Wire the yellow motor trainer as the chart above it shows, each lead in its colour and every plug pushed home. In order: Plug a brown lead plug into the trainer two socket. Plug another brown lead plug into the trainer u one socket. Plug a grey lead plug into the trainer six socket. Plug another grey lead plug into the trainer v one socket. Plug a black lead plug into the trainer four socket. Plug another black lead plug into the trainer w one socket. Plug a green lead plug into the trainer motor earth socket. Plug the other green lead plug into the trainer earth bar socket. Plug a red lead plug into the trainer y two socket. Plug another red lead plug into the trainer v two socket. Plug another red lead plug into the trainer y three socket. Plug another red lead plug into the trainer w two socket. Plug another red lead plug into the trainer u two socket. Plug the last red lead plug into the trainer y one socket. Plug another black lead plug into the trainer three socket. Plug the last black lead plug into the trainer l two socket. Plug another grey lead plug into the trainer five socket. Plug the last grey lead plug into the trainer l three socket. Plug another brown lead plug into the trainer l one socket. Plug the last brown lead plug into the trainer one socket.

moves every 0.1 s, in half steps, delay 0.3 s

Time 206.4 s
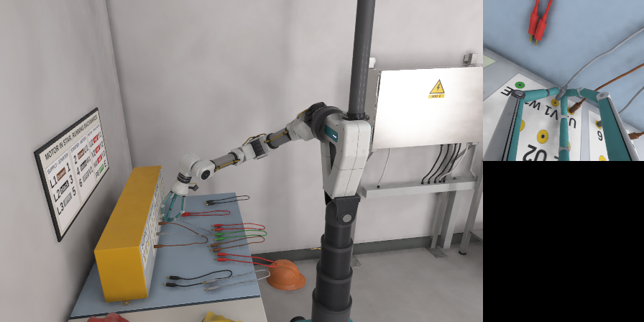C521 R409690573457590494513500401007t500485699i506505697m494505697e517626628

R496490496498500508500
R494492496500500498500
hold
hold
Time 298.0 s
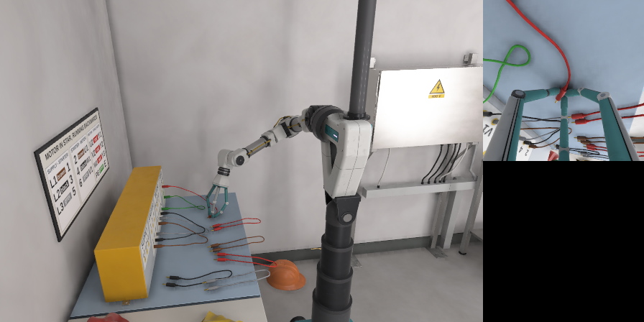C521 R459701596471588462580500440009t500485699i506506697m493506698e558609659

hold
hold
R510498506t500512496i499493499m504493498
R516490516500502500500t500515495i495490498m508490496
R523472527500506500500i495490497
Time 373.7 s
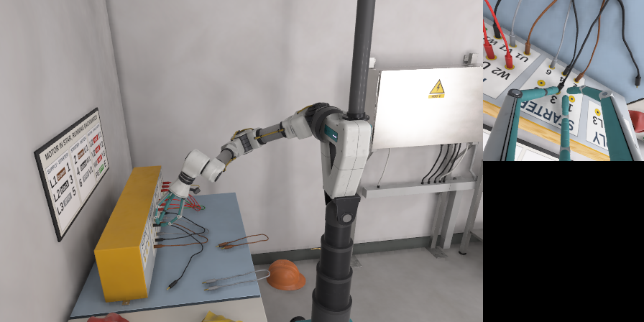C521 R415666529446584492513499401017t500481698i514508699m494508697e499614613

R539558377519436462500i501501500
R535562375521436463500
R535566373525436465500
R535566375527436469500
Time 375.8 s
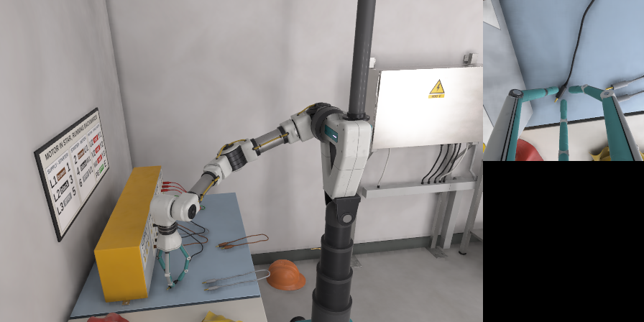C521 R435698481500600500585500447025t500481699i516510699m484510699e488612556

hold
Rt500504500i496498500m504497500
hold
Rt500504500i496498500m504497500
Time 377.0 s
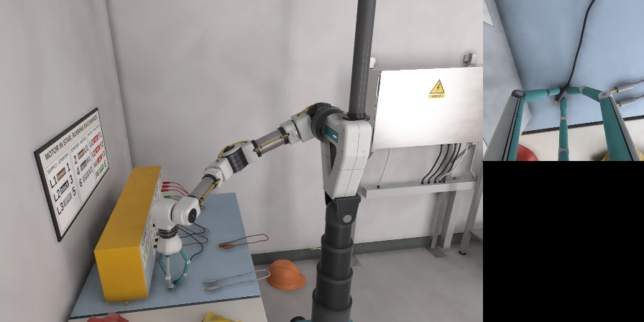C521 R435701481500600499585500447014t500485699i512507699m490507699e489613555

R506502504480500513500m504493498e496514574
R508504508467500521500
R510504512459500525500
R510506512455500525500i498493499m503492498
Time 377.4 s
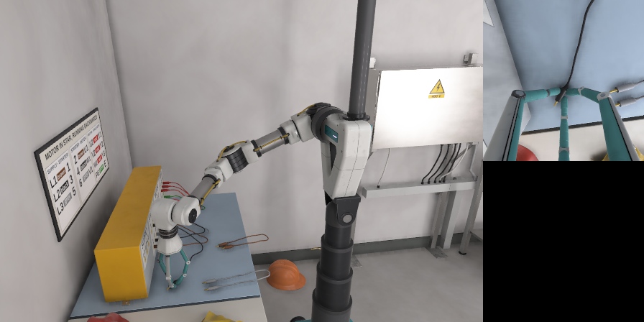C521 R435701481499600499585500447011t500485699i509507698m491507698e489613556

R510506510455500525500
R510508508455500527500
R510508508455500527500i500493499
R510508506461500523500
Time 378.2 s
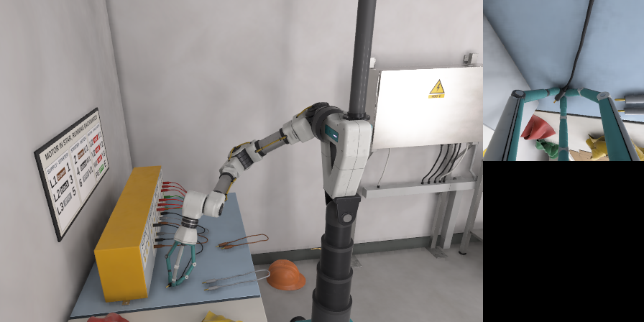C521 R435701482473586458584501446010t500485699i507506697m491505699e497626593

Rt500510497i502494501m502494498
R504502500t500515495i501493500m504492497
R508498508t500518493i497490498m508489495
R516492518t500516494i497489498
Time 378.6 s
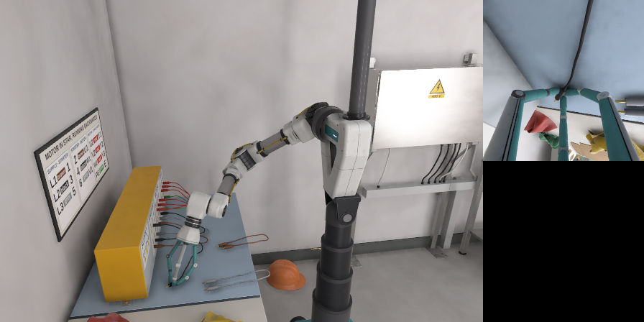C521 R435701482470583453584500447010t500484699i507505697m491505698e499628595

R521474527500510500500
R523454531502520500500
R521436523502532498500i497488497m506489496
R516426514504540498500
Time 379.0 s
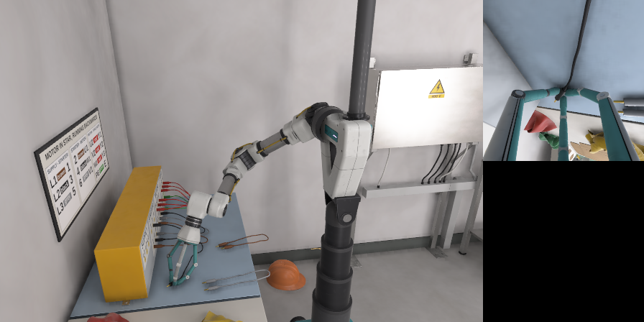C521 R436700483470583453585500447009t500485699i507505697m492504698e500628597

R512422506504546496500
R510420500504548496500m504489497
R506420496504550496500
R502420496504550496500
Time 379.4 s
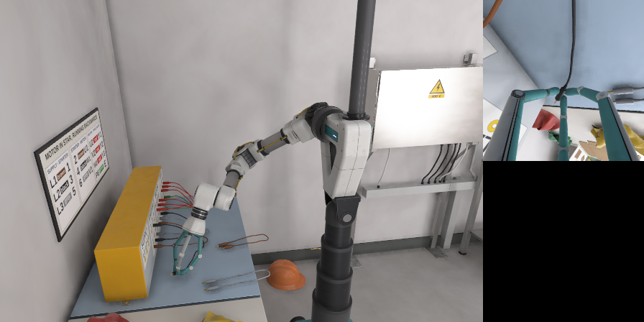C521 R439692488465584459576500435009t500484699i508504698m493504698e501628601

R498420494504550496500
R492422496504550496500
R478430497502550496500
R464442499502548496500
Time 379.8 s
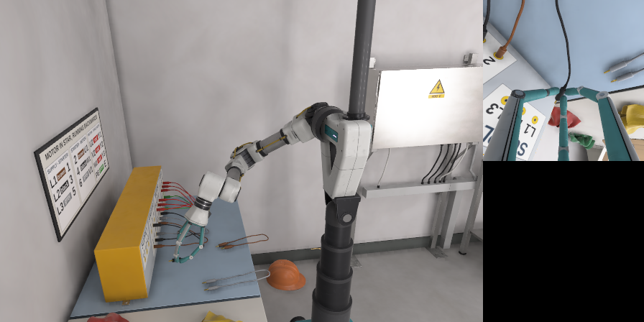C521 R439679489457586472555500416009t500484699i508504698m493504698e498627595

R452472501502544496500
R446498501502536496500
R454518499502524498500
R466526499
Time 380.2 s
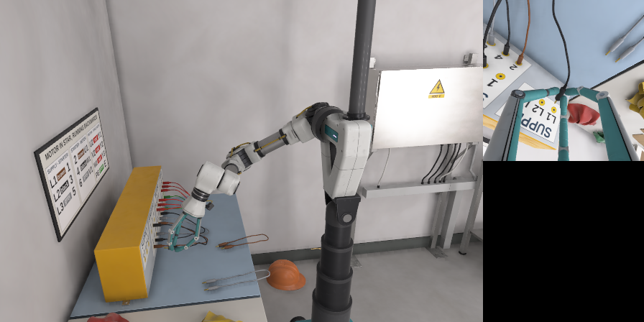C521 R435668490453587486529500404009t500484699i508504698m493504698e494625585

R484520498
hold
R500504498
hold
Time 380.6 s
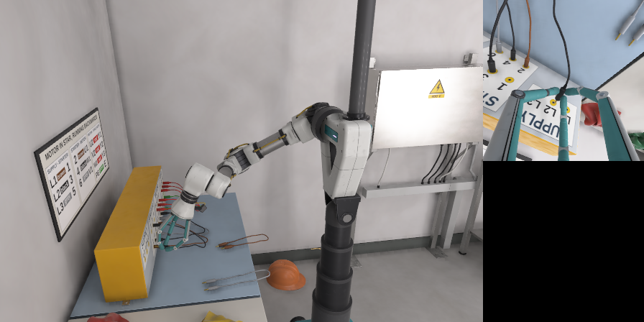C521 R427669490453588494513501401009t500484699i508504698m493504698e493624578

hold
hold
Rt500517494m503489497
hold
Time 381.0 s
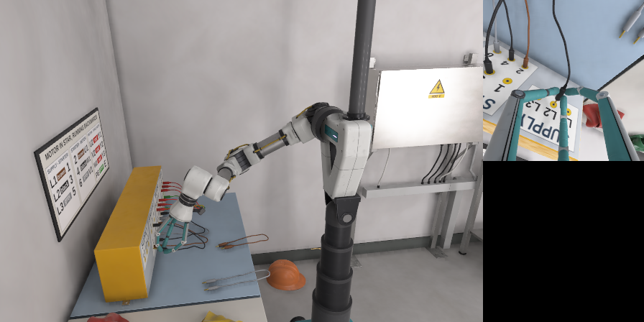C521 R426671490453588494513501401009t500484699i508504698m493504698e493624578

hold
R492498496500504494500
R482498492500506488500
R476498489502508486500
R478498487502506488500
R484500492502504492500
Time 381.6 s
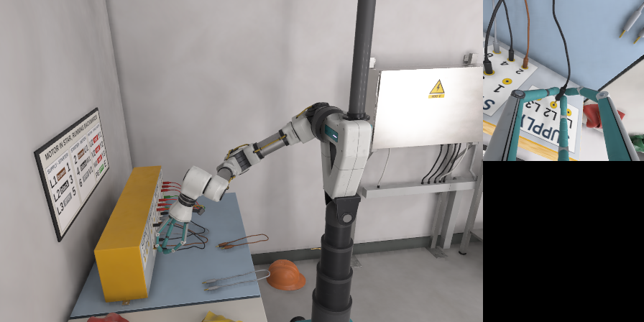C521 R426671490454589495512500401009t500484699i508504698m493504698e493624577

R490500494
R492502496
R494502496498500502500
R496500496498500510500
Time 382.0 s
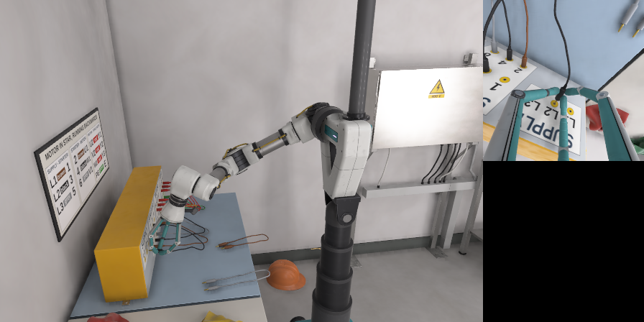C521 R422672489460592497509501400009t500484699i508504698m493504698e491621572

R500498498497500522500
R504494500497500534500
R504492500497500538500e513522534
R502490498497500526500e505510522
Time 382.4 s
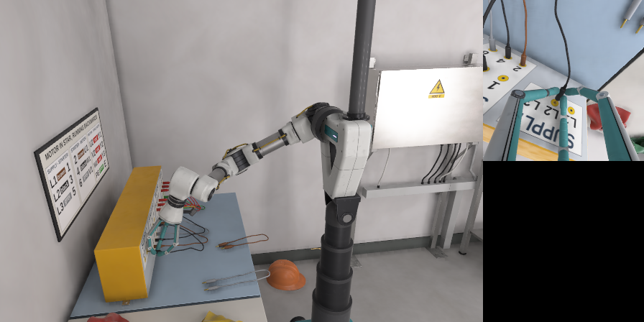C521 R421672488458591496509500400009t500484699i508504698m493504698e491621571

R498490498500500508500i494489496m501489497
R496494496500500498500
hold
hold
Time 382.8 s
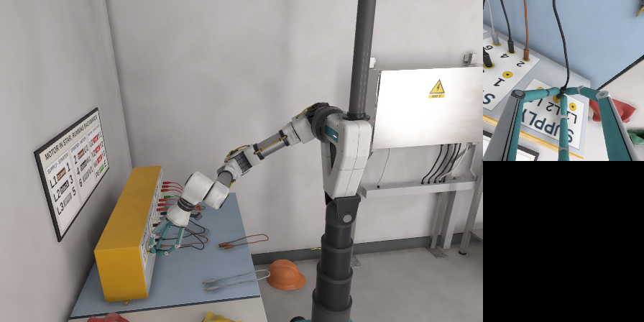C521 R420671489444582495509500400009t500485699i510504698m494505698e493625576

hold
hold
hold
hold
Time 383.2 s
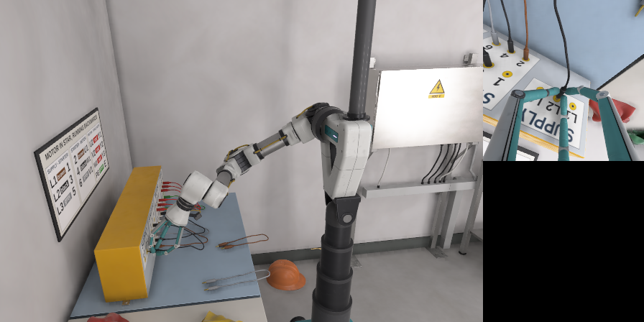C521 R420671488445583495509500400009t500485699i509504698m494504697e493624576

hold
R496496498t500528488i483483490m510483493
R492496498t500534484i475479485m518479489
R486496496500502500500t500534484i475478484m518478488
R482496496t500529487
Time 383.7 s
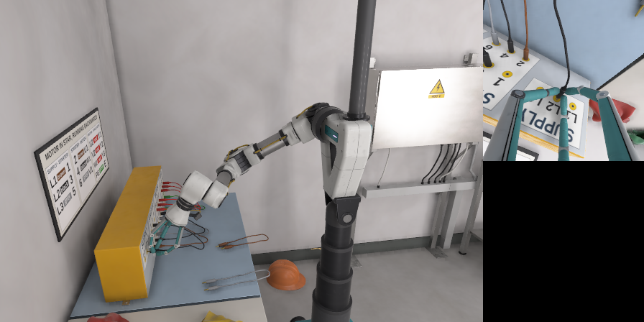C521 R420671488445583495509500400009t500485699i509504698m494504697e493624576

R478496495500504500500t501528488i476475484m513476489
R480496495m511476490
R478496495
R478496495500502502500t501529488i477477485m508476491
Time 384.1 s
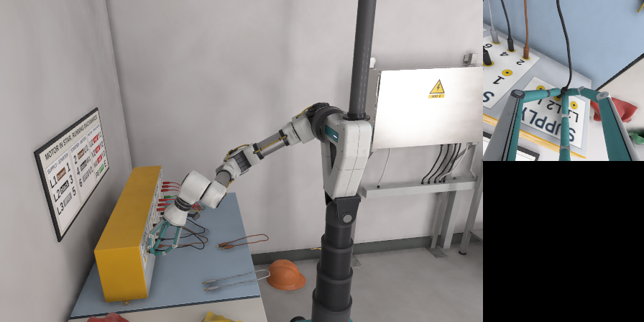C521 R418671488445584496508500400006t500487697i508505698m498505696e492624575

R478496495
Rt501530488m506476492
Rt500528490i469484483m522483486
hold
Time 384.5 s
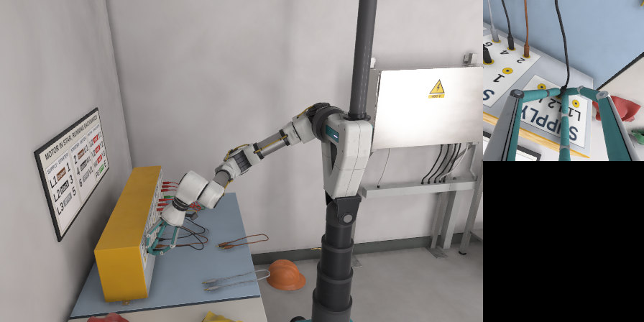C521 R417671488445584497506500400006t500486697i509503698m500504696e492623573

hold
hold
R494498496
R500498498t500520493i476486488m515486490
R502498498500500500500t500507498i492495497m505495497
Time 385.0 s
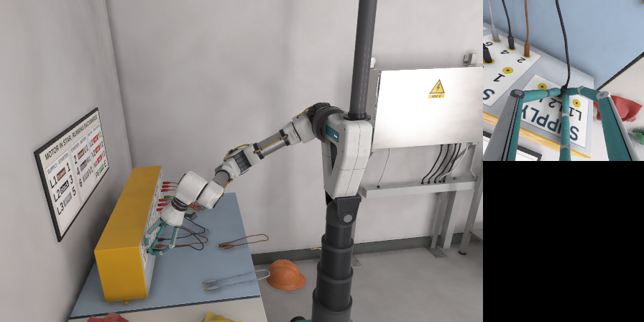C521 R416671488445584497506500400006t500487697i509504698m501505696e492623572

R504498498t500499500i501500500m500501500
Rt500499500i501500500m499501500
R504498498t500499500i501500500m499501500
R508492498t500498500i501500500m498501500
R516482498m498501500
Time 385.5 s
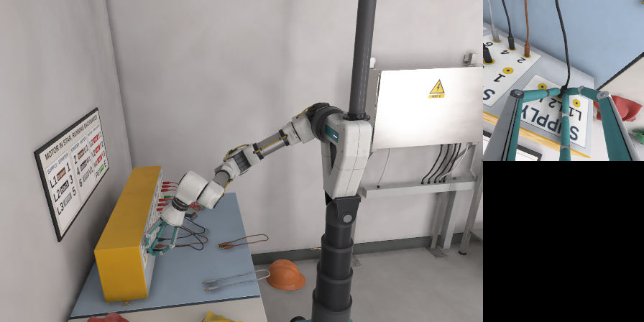C521 R416671488445583497506500400008t500485697i510505698m500505696e492623573

R530468499
R548458499500498496500t500501500
R572468498502494484500i503502500m493502501
R594488494503490472500t500500501i504503500m488503502
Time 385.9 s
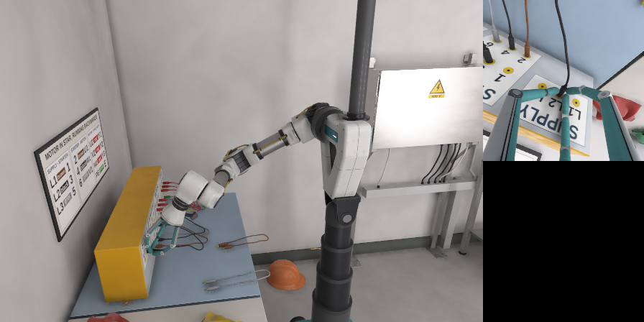C521 R417670488445584497506500400012t500483697i511506699m499507696e492623573

R606520491505486464500t500498502i504503501m489502503
R612544489505484460500m493501502
R612560487507482458500m496501501
R610568485507482456500t500499500
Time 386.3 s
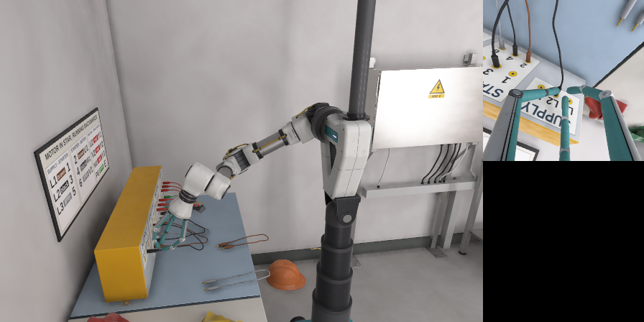C521 R427665488451587496508500400017t500483698i514508698m491508697e492623575

R606572485509484456500
R604574485509484458500
R592570486509486462500e515522480
R576564490509486468500
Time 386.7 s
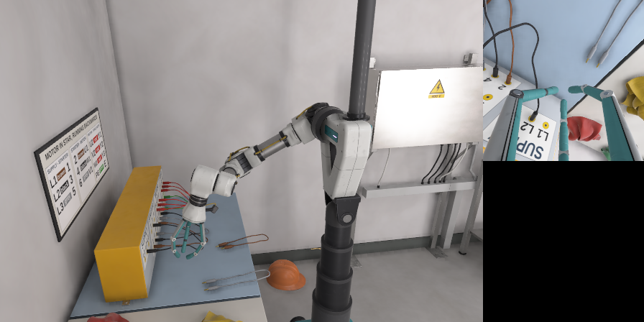C521 R447675486472596495518500402024t500481699i516509699m484510699e494627574

R554554493507490478500
R534546495
R518530496502498494500
hold
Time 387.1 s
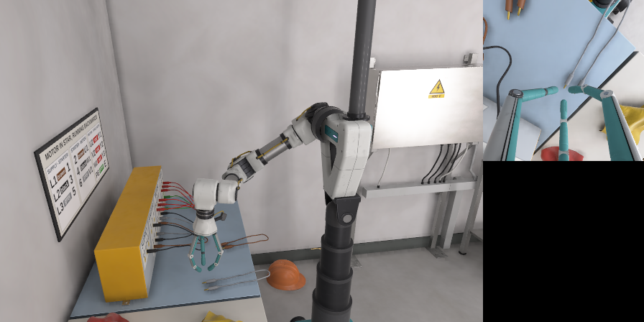C521 R463687484494600498526500403025t500481699i516509699m484510699e497631570

hold
hold
hold
R500510498
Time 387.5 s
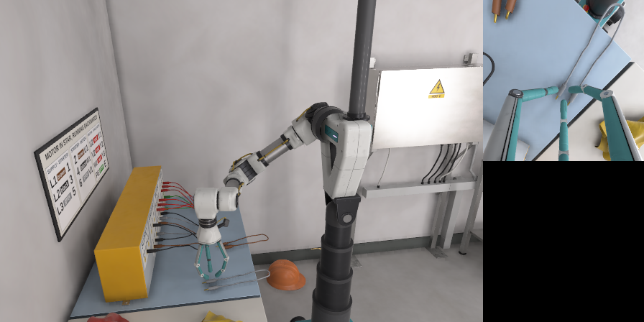C521 R468693484500600500529500404025t500481699i516509699m484510699e498633569

R500520498
R500532496
R500536496498500500500
R502532498
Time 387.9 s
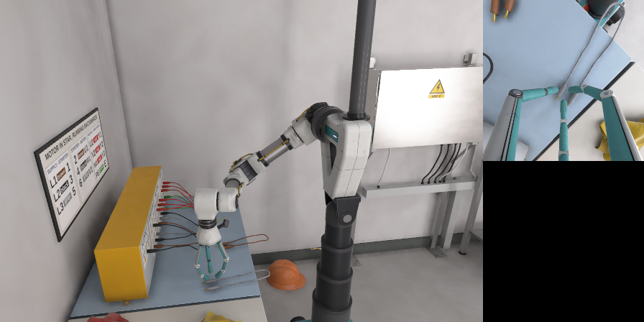C521 R468694483500600500529500404025t500481699i516509699m484510699e498633569

R502524498
hold
hold
Ri501501500
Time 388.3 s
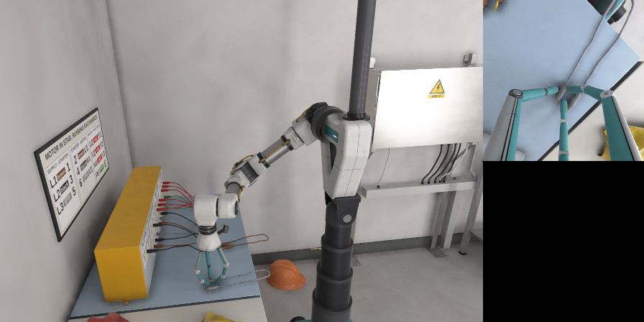C521 R468700483500600499529499404025t500481699i516509699m484510699e500635569

Rt500504500i496498500m503498500
hold
Rt500504500m503498500
Rt500504500i496498500m503498500
Rt500499500i500500501m503498500
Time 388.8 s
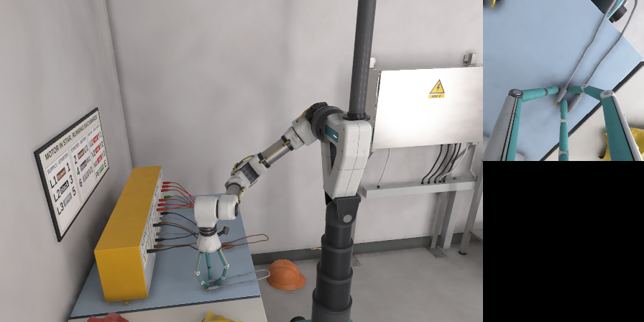C521 R468701483500600499529499404024t500481699i516509699m484510699e500636569

Rm503497500
Ri501500500m504497500
Rm504497500
Rt500502499i497498499m502499499
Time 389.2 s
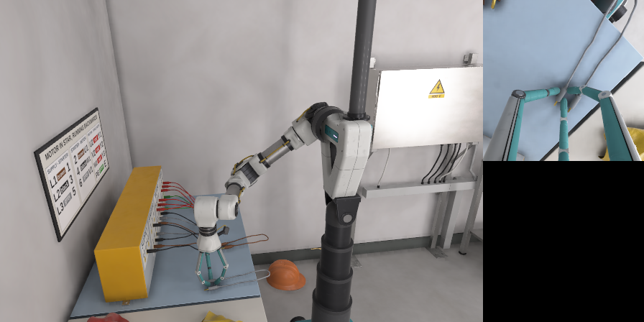C521 R468701483500600499529499404017t500484699i513508700m488508699e500635569

Rt500507498i491495497m506496497
Rt500509497i488494496m508495496
Rt500508498i491495497m508494497
hold
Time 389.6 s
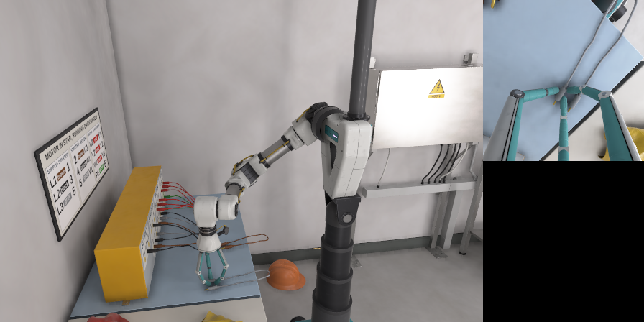C521 R468701483500600499529499404016t500482699i513507699m490506699e500636569

hold
R504500500498500510500
R508502500493500524500
R512502502489500538500
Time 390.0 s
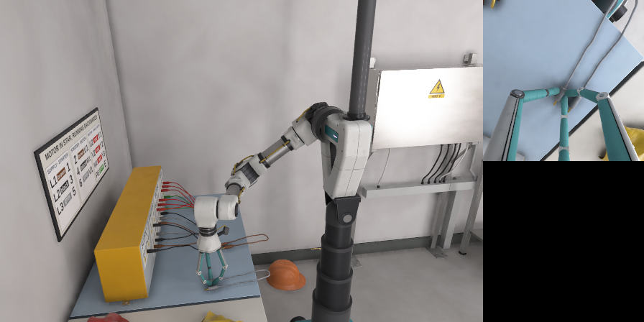C521 R468701483500600499529499404009t500484699i506506698m494505698e500636569

R514504502487500546500
R516504502485500548500
R516506502485500550500
R516506502485498550500
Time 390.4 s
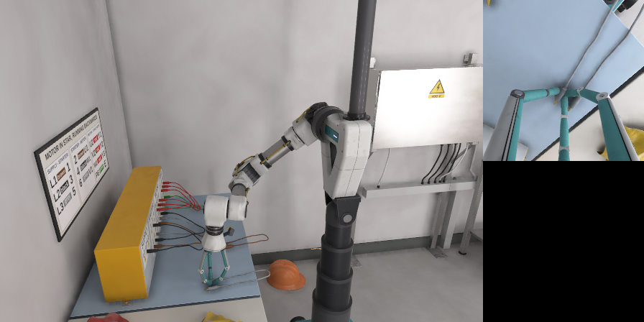C521 R468701483486599496529500404008t500484699i506506698m494506698e501637573

R514508502485498550500
R512506500487498540500
R510504500489500526500
Ri498495499m506494497
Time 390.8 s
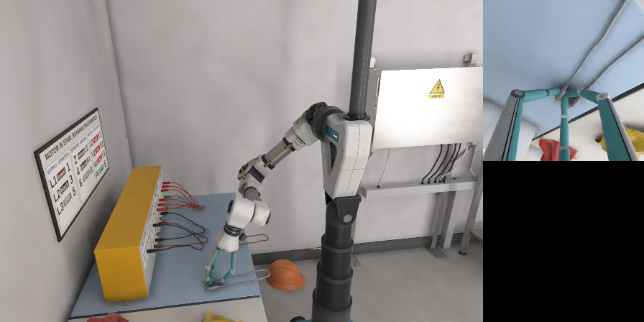C521 R468701483460591488529500404008t500484698i505506697m494506698e507643581

hold
hold
hold
R514496502t500509497i496494498m507493496
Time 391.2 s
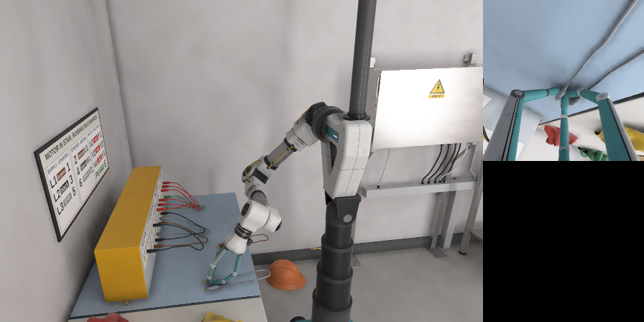C521 R468701483447583484529499404008t500484699i505506697m494505698e511646585

R526488507t500513496i492491496m511491494
R536468511m512491494
R538444513502502500500t500514496i491491496
R530412511502504498500m511490495e482484500
